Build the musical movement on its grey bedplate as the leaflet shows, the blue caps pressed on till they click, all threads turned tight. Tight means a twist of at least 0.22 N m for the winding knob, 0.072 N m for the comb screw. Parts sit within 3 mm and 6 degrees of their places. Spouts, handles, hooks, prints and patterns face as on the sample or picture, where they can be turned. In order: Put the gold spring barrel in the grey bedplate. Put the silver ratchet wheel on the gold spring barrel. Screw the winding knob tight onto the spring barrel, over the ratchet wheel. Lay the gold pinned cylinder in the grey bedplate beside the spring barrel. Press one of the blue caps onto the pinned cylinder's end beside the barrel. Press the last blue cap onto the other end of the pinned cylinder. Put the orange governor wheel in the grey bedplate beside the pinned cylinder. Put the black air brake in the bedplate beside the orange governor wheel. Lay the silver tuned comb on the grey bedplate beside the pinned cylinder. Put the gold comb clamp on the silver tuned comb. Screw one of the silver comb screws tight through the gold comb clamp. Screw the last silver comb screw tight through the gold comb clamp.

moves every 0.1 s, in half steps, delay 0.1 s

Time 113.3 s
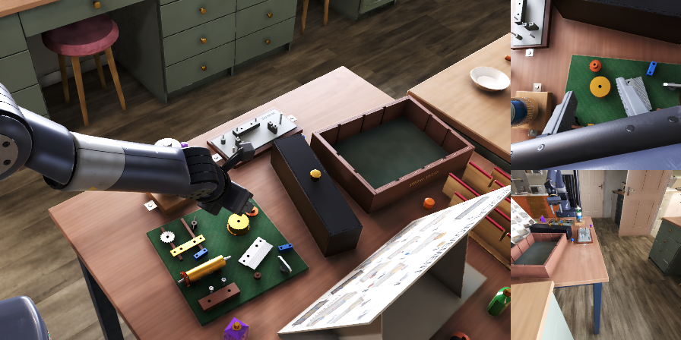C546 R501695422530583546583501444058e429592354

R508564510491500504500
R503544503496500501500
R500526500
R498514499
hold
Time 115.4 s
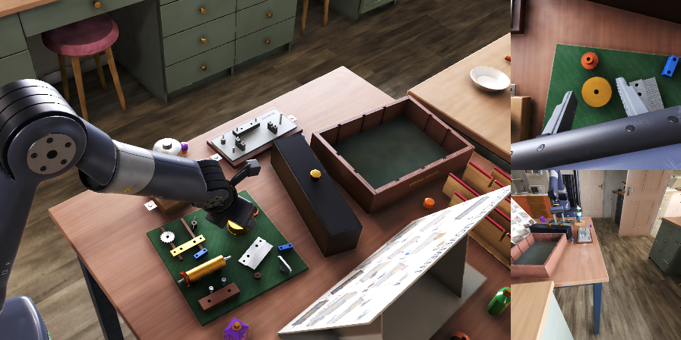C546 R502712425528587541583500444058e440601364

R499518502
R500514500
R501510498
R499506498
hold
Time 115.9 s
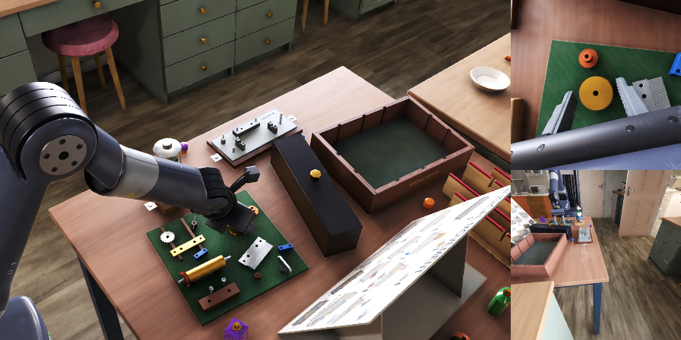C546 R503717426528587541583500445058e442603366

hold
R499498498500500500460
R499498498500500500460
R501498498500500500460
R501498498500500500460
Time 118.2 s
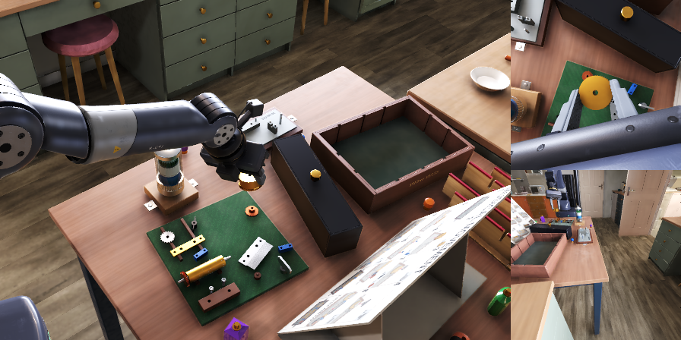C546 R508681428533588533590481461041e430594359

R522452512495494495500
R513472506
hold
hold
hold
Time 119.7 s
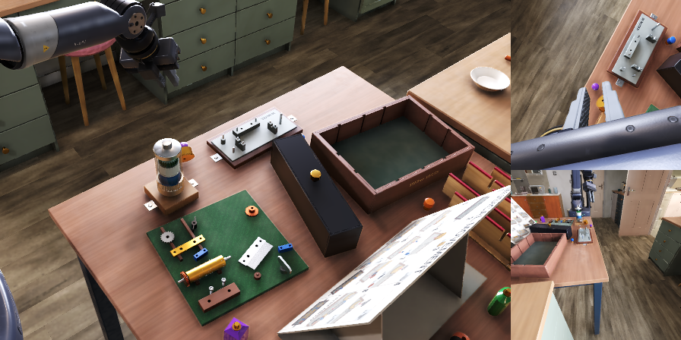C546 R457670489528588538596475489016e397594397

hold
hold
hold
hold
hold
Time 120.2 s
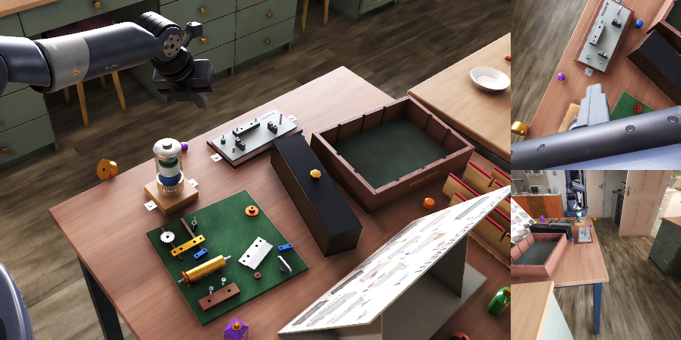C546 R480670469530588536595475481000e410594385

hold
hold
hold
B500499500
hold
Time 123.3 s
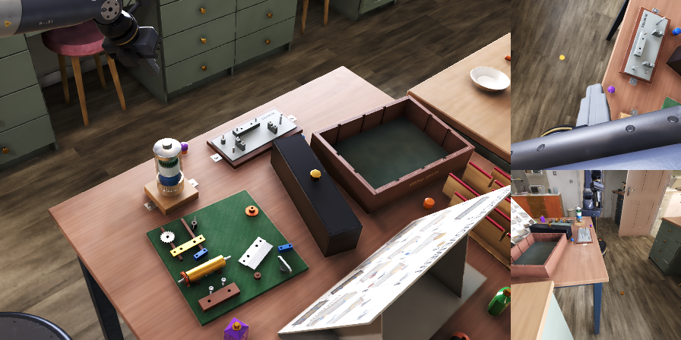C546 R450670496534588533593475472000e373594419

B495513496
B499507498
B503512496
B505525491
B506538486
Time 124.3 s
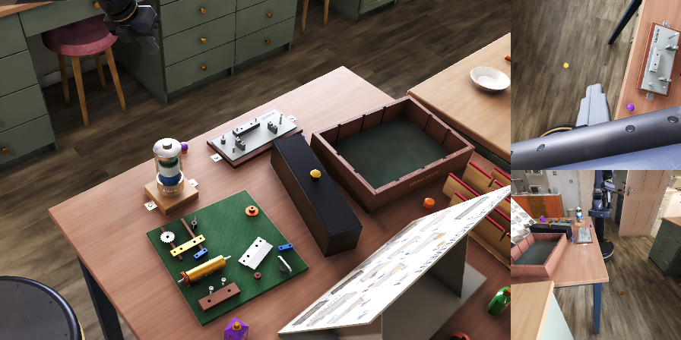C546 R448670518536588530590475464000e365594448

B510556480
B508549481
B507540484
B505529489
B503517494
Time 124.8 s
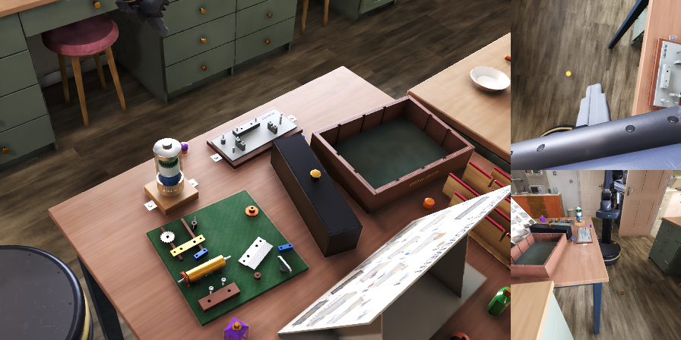C546 R452670537538588527587475458000e363594474

B502508497
B505508497
B510518493
B516530489
B522540485
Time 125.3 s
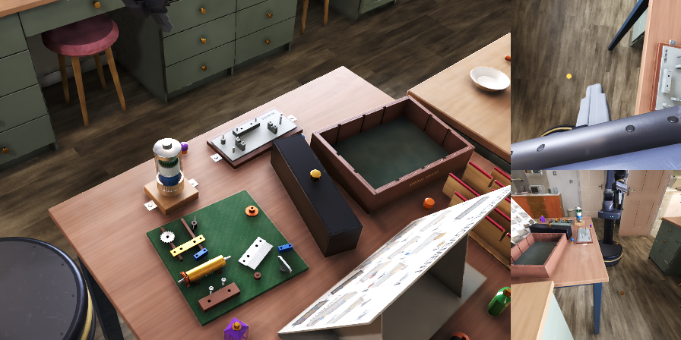C546 R454670541539588527586475456000e364594481

B527546483
B530551481
B531554479
B532555478
B530552480
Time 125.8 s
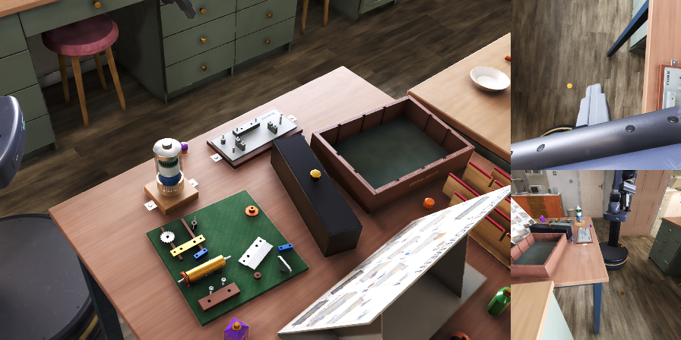C546 R469670561541588524583475450000e375594506

B528548482
B525543483
B520535486
B514526490
B508514495
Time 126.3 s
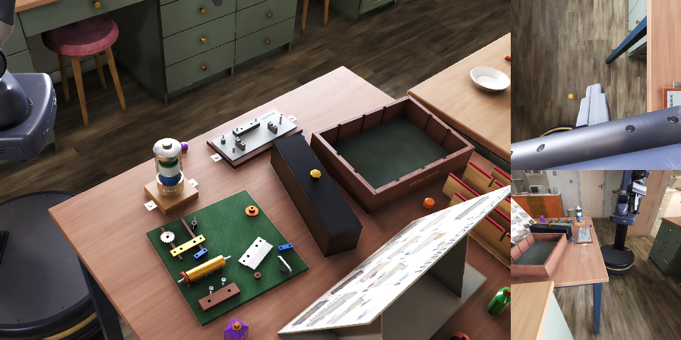C546 R484670578542588521579475445000e387594529

hold
hold
hold
hold
hold
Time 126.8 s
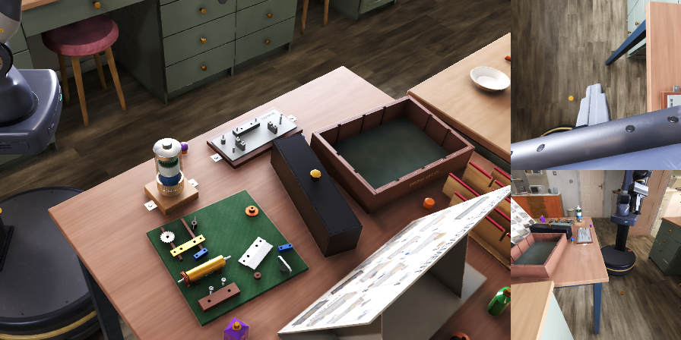C546 R486670580542588520579475444000e388594532

hold
hold
R499500498
R499506498e500508500
R499514498e500516500
R499520498e500522500
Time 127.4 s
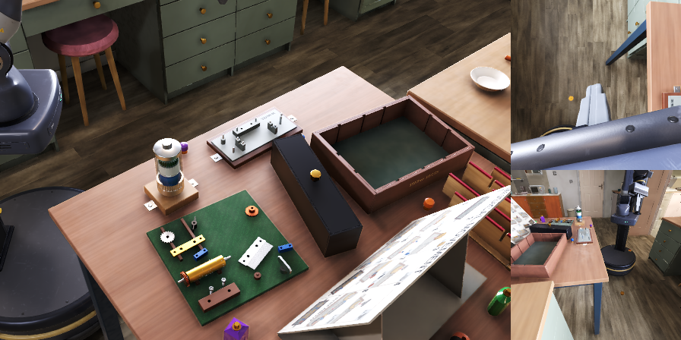C546 R486671580542588520579475444000e389595533

R499524498e500528500
R498532499e500534500
R498536499e500538500
R499542498e500540500
R499548498e502542501
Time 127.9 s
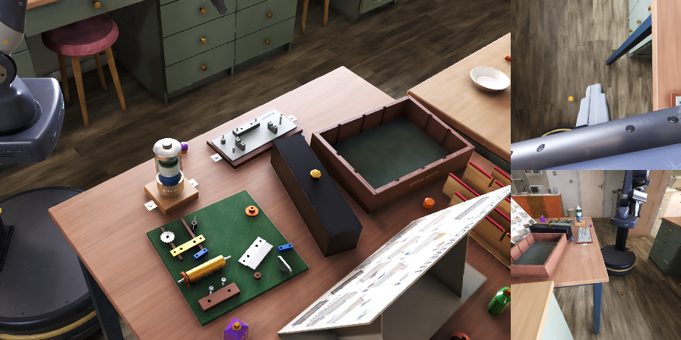C546 R486679580542588520579475444000e389603533

R499546498e502542501
R499542498e500542500
R499540498e500542500
R498540499e500542500
R498538499e500540500
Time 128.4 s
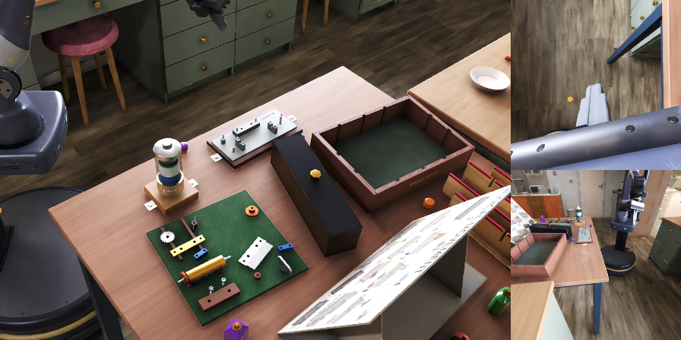C546 R486692580542588520579475444000e389615533

R499538498e500540500
R499538498e500540500
R499538498e500540500
R499536498e500540500
R499540498e500542500
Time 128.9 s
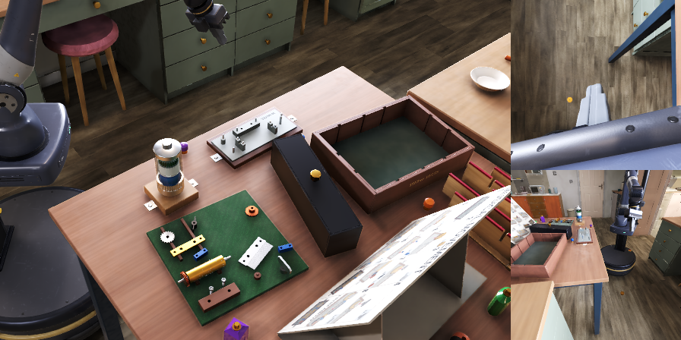C546 R486703580542588520579475444000e389626533

R498540499e500542500
R498538499e500540500
R499536498e500540500
R499540498e500542500
R501540498e500542500
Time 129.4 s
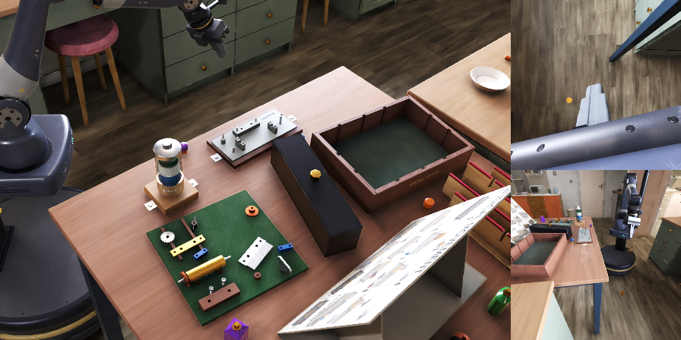C546 R486714580542588520579475444000e389637533

R498540499e500542500
R498540499e500542500
R499540498e500542500
R499538498e500542500
R499540498e500542500
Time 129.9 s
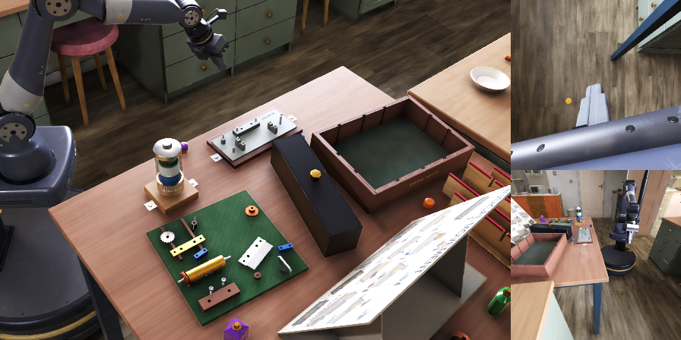C546 R486726580542588520579475444000e389649533

R500542500e502542501
R500540500e502540501
R498536499e500540500
R499538498e500540500
R499538498e500540500
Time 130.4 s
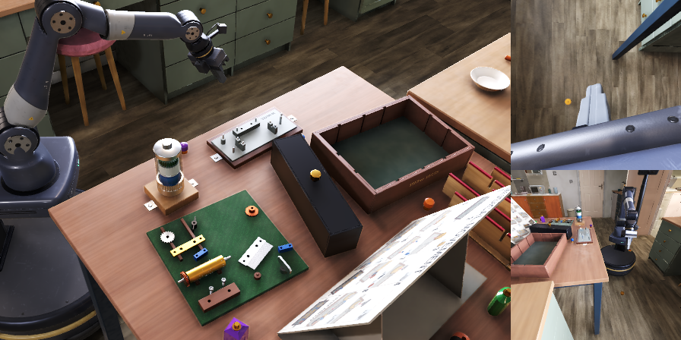C546 R486737580542588520579475444000e389660533

R499538498e500540500
R498538499e500540500
R498540499e500540500
R499538498e500540500
R501538498e500540500
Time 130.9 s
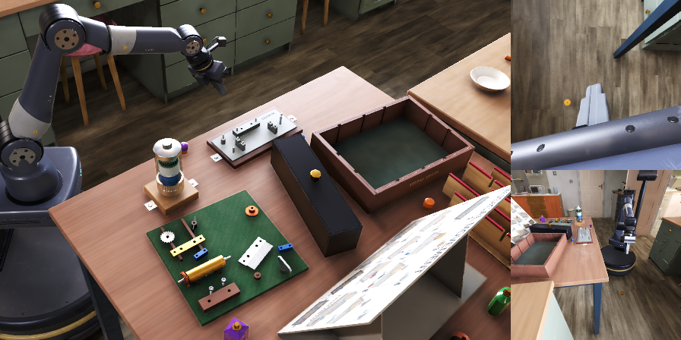C546 R486748580542588520579475444000e389671533

R501538498e500542500
R498540499e500542500
R498538499e500540500
R498538499e500540500
R501538498e500540500
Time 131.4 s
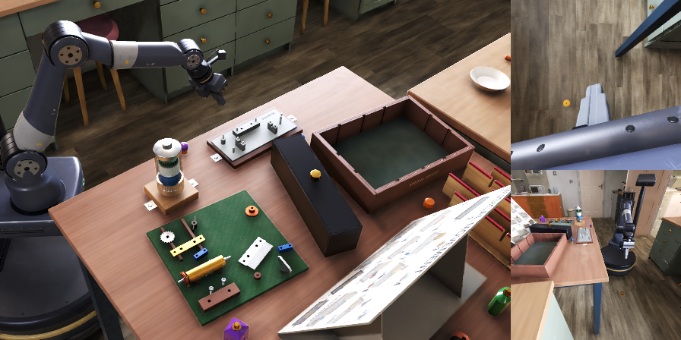C546 R486759580542588520579475444000e389682533

R499534498e500540500
R499530498e498540499
R498524499e498536499
R500516500e498524499
R500510500e500512500
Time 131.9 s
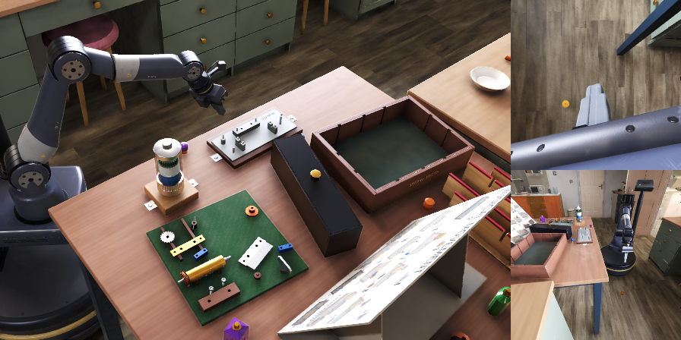C546 R486769580542588520579475444000e389693533

hold
R499502498
hold
hold
hold
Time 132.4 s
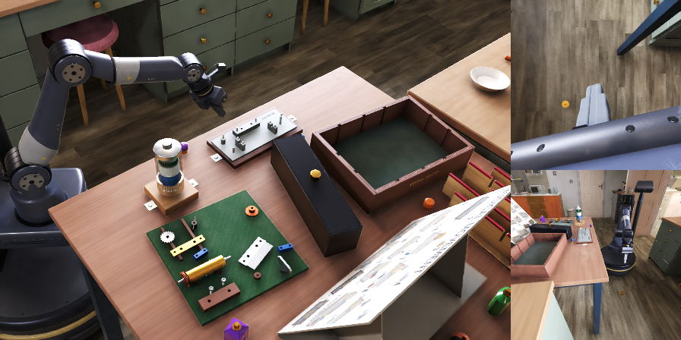C546 R486770580542588520579475444000e389694533

R500502500
R500514500e500516500
R498530499e500534500
R499542498e500542500
R499546498e502542501
R499548498e502542501
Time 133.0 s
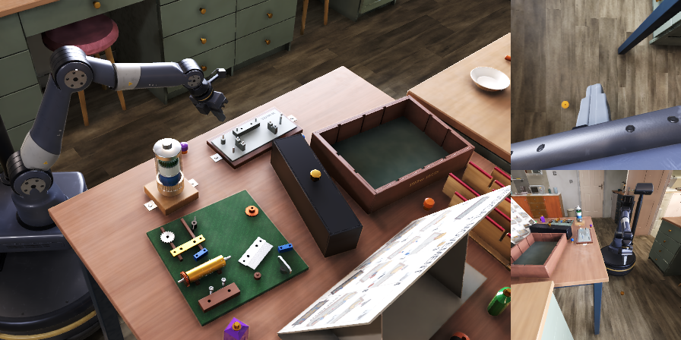C546 R486776580542588520579475444000e389700533

R500542500e500542500
R500526500e498538499
hold
hold
hold
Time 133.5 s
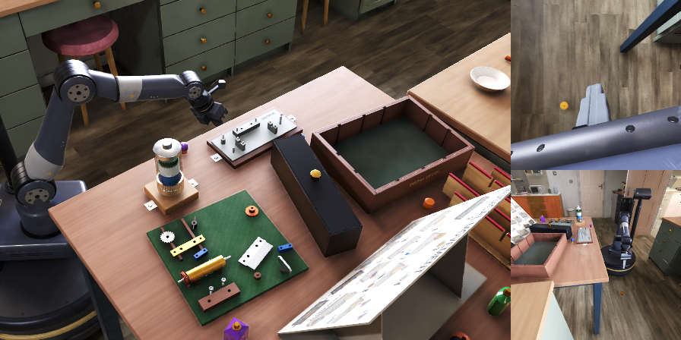C546 R486785580542588520579475444000e389710533

hold
hold
R490520499496496501540
R479542503489490501540
R467562506483486502540
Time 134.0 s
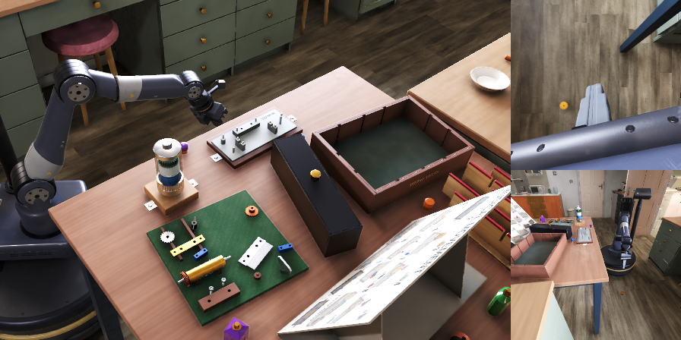C546 R486787580542589520580475445003e389710533

R461576506481484503540
R459586506478482504540
R457592505476480504538
R455596504476480504500
R457592505476480504500
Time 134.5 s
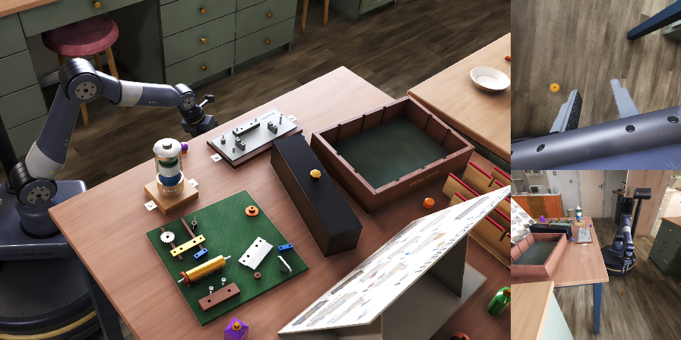C546 R476809582537593508588468464048e391713539

R459594506476480506500
R462594504476480506500
R462594504476480504500
R464594505478480504500
R464598503476478504500
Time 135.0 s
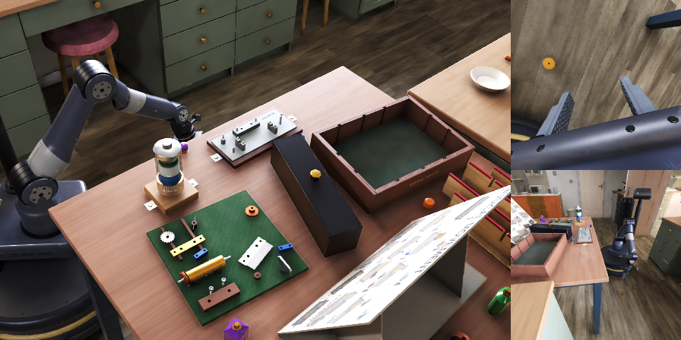C546 R465835584532594493594467489068e397722550

R468594502476480504500
R468596504476480504500
R470596504476480504500
R472598503476480504500
R475598501476480504500
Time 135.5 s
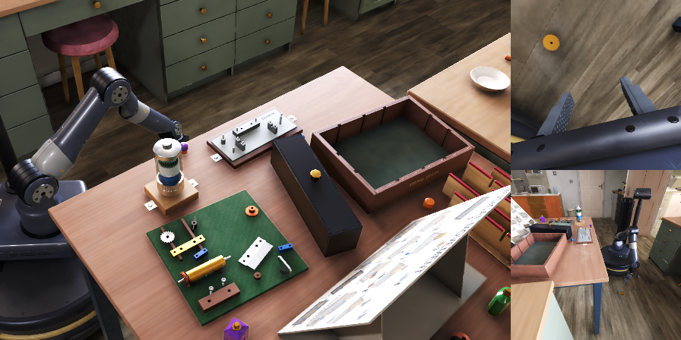C546 R456862585531592478595472515068e403738565

R477598502476478504500
R479598503476478504500
R481598501476480504500
R484598500478480504500
R485598500478480504500
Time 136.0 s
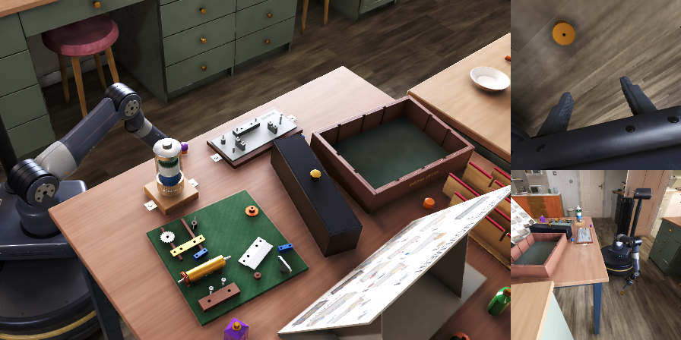C546 R450890586533587463590482539068e405763579

R489596501478480504500
R494588500479480503500
R496576499481484503500
R498556499487488503500
R498538499493492502500
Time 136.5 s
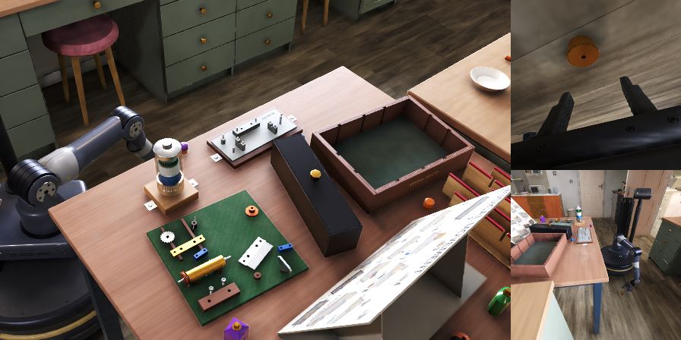C546 R447915586537579451582496557068e403792586

R500520500496496499500
R500510500498498499500
hold
hold
hold
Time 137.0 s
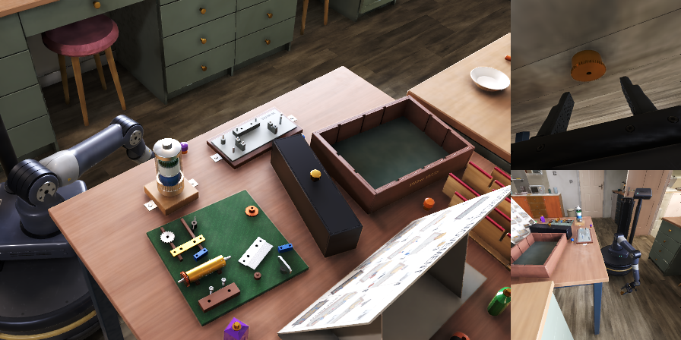C546 R447921586539577450580499560068e402800586

R498506499500500500492
R496516501
R496522501
R498524501
R498524499
R500520500
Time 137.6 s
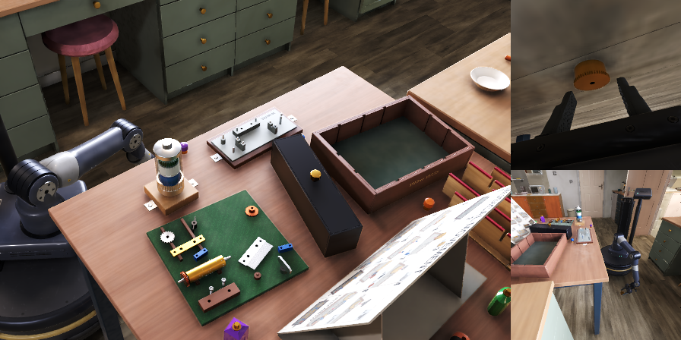C546 R446926586539577449580499560060e401805585

R500516500
R500512500
hold
hold
R499498502500498500460
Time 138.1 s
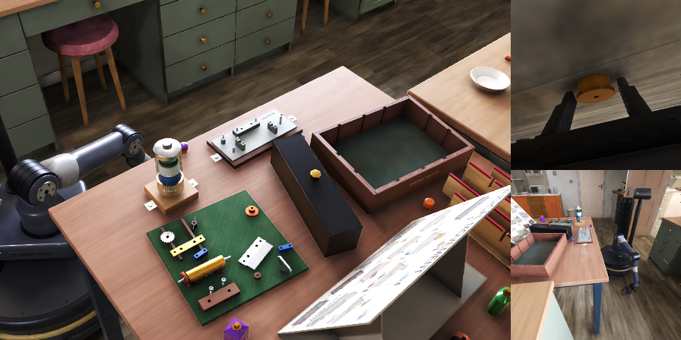C546 R446930586539577449580499560060e400809585

R499498502500498500460
R500498500500500500460
R500498500500500500460
R500498500500500500490
R500498500502500499490
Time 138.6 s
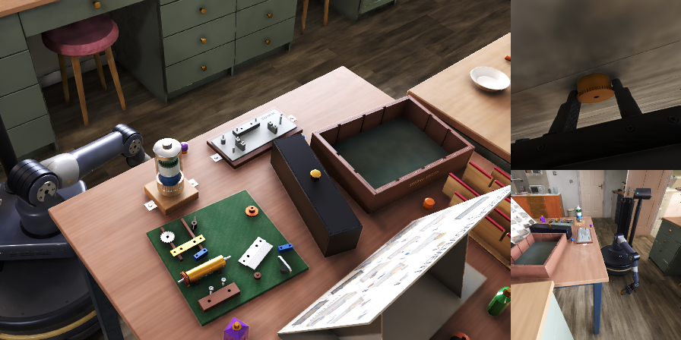C546 R446930586539577450580499561046e400809585

R500498500502500499490
R500500500500500500500
hold
hold
hold
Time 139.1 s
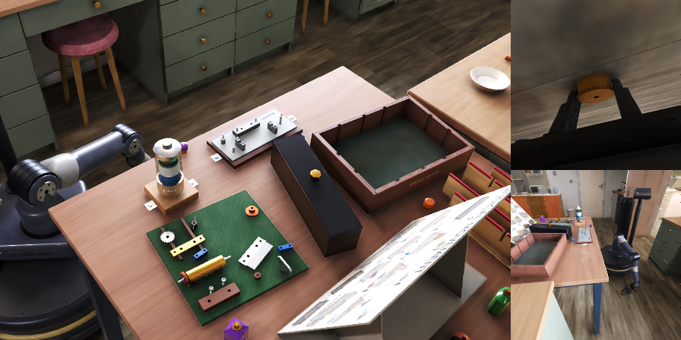C546 R446930586539577450580499561046e400809585

hold
R500496500
R500492500502500501500
R499488502512500509500
R499488502524500519500
R499488502529500522500
R498490501529500522500
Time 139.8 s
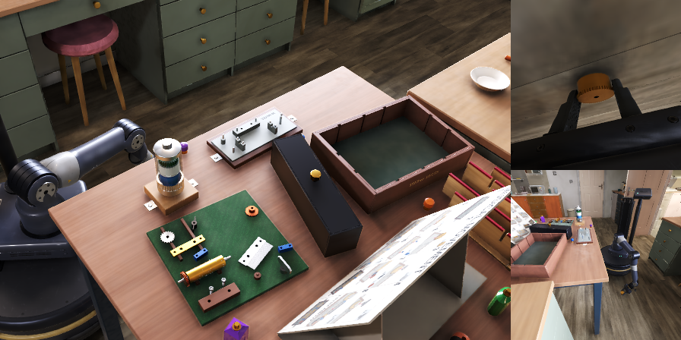C546 R446928586534584457579499561046e404802584

R497492503529500522500
R497494503529500522500
R499494502529500522500
R499496502529500522500
R498496501529500522500
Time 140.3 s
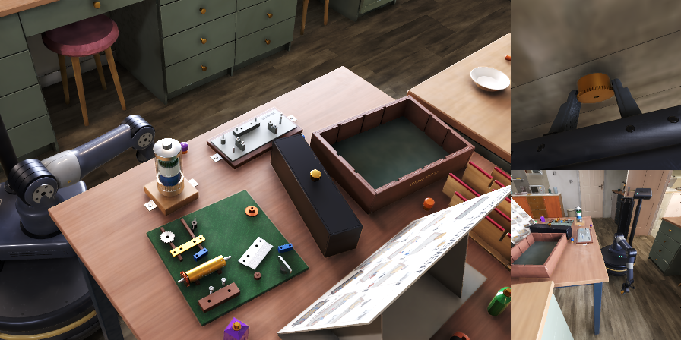C546 R446927587513598485580499561046e414791576

R498496501529500522500
R499496504529500522500
R497496503529500522500
R497498503529500522500
R497498503531500523500
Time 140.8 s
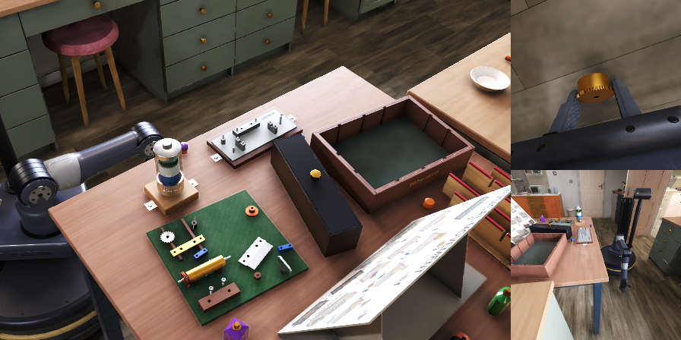C546 R445926587493599512580499560046e423789565

R499498504531500523500
R499498504531500523500
R499498504529500522500
R499498502529500522500
R498500501530500520500
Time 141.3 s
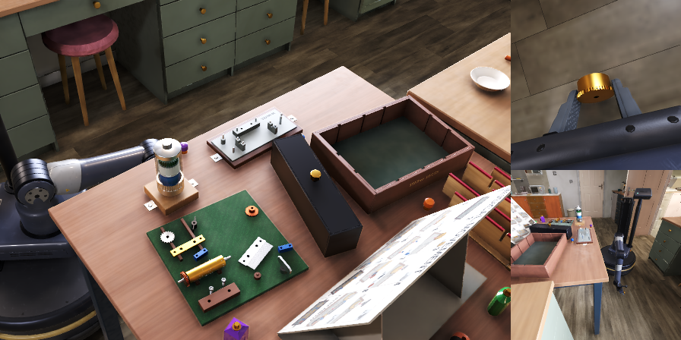C546 R445926588472588538580499560046e430796552

R498502501530500520500
R498502501522500516500
R500504500512500509500
R500502500505500503500
hold
